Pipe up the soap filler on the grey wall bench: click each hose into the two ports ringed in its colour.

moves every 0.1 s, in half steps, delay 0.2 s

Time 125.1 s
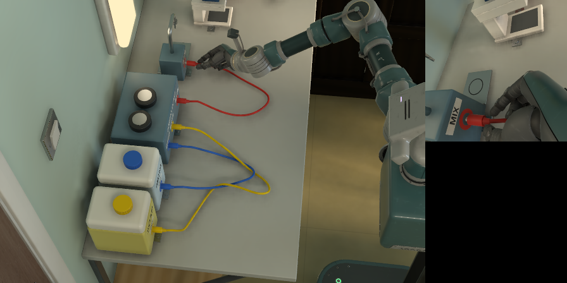C558 R469922585412547495513535593004t515532624i516560626m507543574r490540566l479539560e581853562

R498498497t500505499i501492498
R489496497t501512496i502485495m500500497r500500497l500500497
R480494498t500502500i499501500m499501501r500501500l501500500
R475488497i500502500r500500501l500500501e472490496
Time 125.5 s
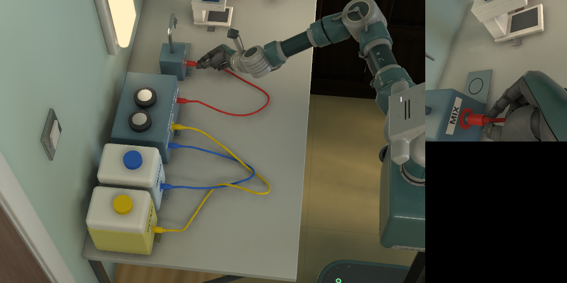C558 R469922584412547494513535593000t515536624i516556626m507543574r490540566l479539560e581853562

R470486492t502502501i500503500m500500502e468492493
R472486491i500501500r500500501
R468484489t503502500
R472488491t505502500l501500500
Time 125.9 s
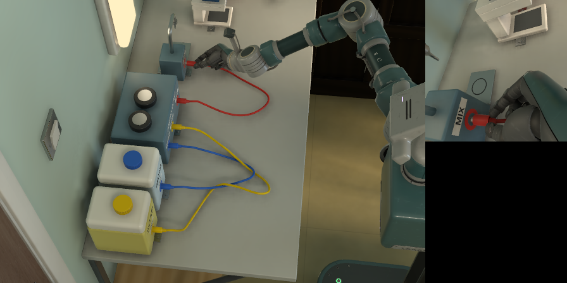C558 R467921585412547495514535593000t513536624i516558626m506544575r490540566l478539560e578852561

Rt510501500i500496499
Ri501494499
Rt501500500i501493498r500500499
Ri501492498
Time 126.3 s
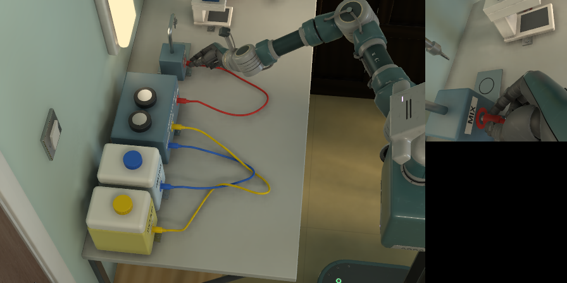C558 R463919584412547495513535593000t515538625i515562627m506543574r490540567l479539560e575851560

R498496492t498493500i500498498
R501498495t498492500i500500498
R510500497t498492500i500501498
R521504499t499496500i500500498
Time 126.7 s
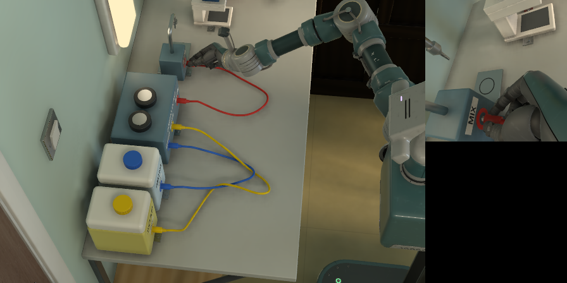C558 R463919584412547495513535593003t516535625i515562626m506543574r490540566l479539560e575851560

R528508500t500499500i500500499l500500499
R532510499
R526508501
Ri500502501
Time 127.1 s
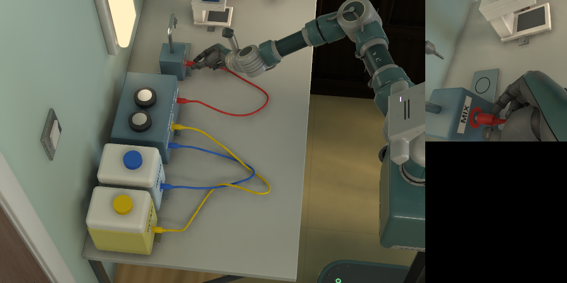C558 R466921584412547494512535593009t515529625i515563624m507543574r490540566l479539559e578852561

Rr500500501l500500501
hold
hold
R502500496t500504500i500499501
R503502493503498501500t500506500i500497501
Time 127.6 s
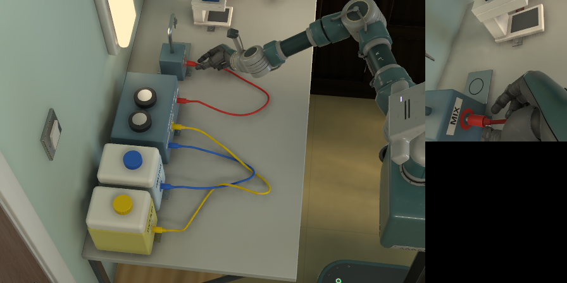C558 R469922585412547494513535593009t515529625i516564625m507543574r490540566l479539560e581852561

Ri500496500
Rt500505500i500494500
R501498497t500504499i500495499r500500499
R499498498t501514495i502486495m500500498r500500498l500500498
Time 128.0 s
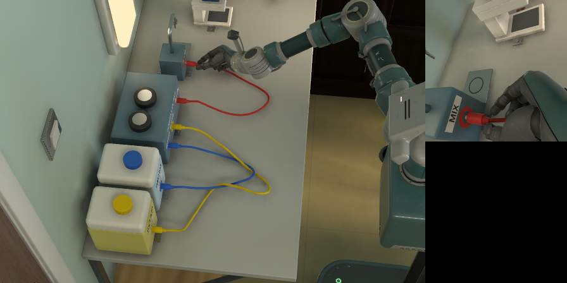C558 R469922584412547494512534593003t515535625i516561626m507543574r490540566l479539560e581852561

R490496499t503525490i505476490m500500497r500500497l501500497
R481492500t502522491i504480491m500500497r500500497
R475488497t502522491i504479491m500500497r500500497l501501497
R468484493t503521491i504480491m500500497r500500497
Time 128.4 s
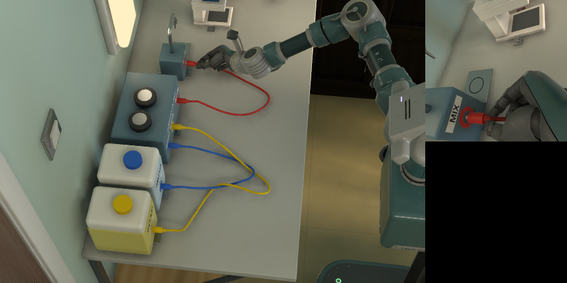C558 R469922584412547494512534593000t515538624i516556625m507543572r490540564l479539558e580853561

R464482491t502520492i503482492m500500497r500500497l500500498
R461482489t502518493i503483493m500500497r500500497l500500498
R461484489i503483493m500500497l500500498
Rt504516494m500500497r500501497l500501498
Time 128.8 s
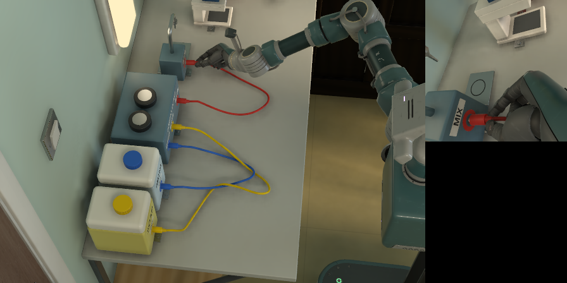C558 R468921585412548495513534593000t514539623i516557625m507544569r490540561l479540555e579852561

Rm500500497l500501498
R472494489499498503500
Rt507516494i504481492m500501498r499501498l500501498
hold
R474494488t507518493i503479491m500501498
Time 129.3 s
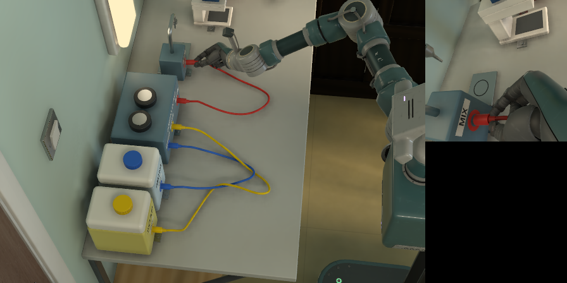C558 R466920585412548496514533593000t510540623i516557625m507544565r490541558l478541552e577852561

R481494488t506516494i500482493r500501499
R480492486t505511496i497488495m499500500r500501500
R475490485t504506499i495494498m500499502r500500501l501499502
R467490485t504504499i497495498m500499504r500499503l501499503
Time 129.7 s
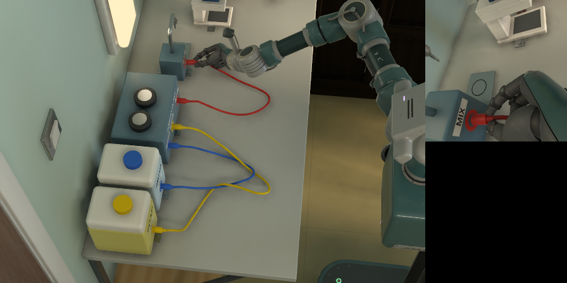C558 R467921585412548496515534593000t512540623i523556625m507545563r490542556l478542551e578852561

R463492485
R461492486m500500504r500499503l500499503
hold
Rr500500502
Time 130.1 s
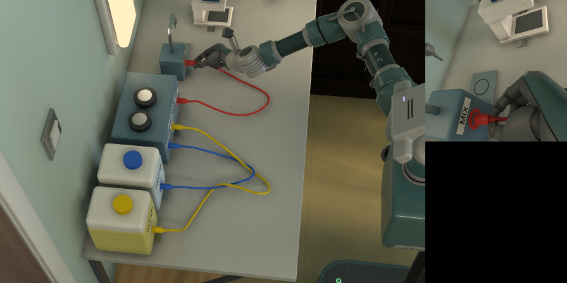C558 R466920584412548496514534593000t511538623i516558625m507544566r490542559l479541553e577852561

Rm500500501
Rr500500501
hold
R479492489
R489494493
R498496497
